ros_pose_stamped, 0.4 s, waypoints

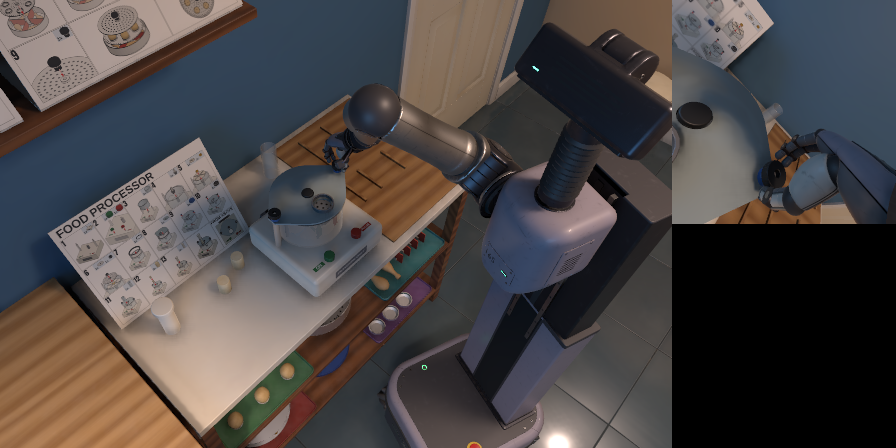R 226 -497 217, -1 0 -100, 24 -97 0, 36, tips 12 15 104, 20 63 105, 5 63 105, -8 34 54. Base. Camera 663 388 1257, -27 -54 -80, -90 44 0
pose: {position: {x: 0.2262, y: -0.4969, z: 0.2171}, orientation: {x: 0.993, y: 0.120, z: -0.007, w: 0.002}}
gripper: {position: 0.0357}
thumb: {thumb_x: 0.0123, thumb_y: 0.0147, thumb_z: 0.1043}
index: {index_x: 0.0201, index_y: 0.0632, index_z: 0.1054}
middle: {middle_x: 0.0052, middle_y: 0.0630, middle_z: 0.1052}
ring: {ring_x: -0.0081, ring_y: 0.0340, ring_z: 0.0542}
base: {forward: 0.0000, left: 0.0000, turn_left: 0.000}

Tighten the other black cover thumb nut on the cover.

pose: {position: {x: 0.2264, y: -0.4953, z: 0.2171}, orientation: {x: 0.805, y: 0.593, z: -0.001, w: 0.004}}
thumb: {thumb_x: 0.0123, thumb_y: 0.0152, thumb_z: 0.1044}
index: {index_x: 0.0203, index_y: 0.0624, index_z: 0.1054}
middle: {middle_x: 0.0052, middle_y: 0.0634, middle_z: 0.1051}
ring: {ring_x: -0.0082, ring_y: 0.0339, ring_z: 0.0549}
base: {forward: 0.0001, left: 0.0000, turn_left: 0.000}
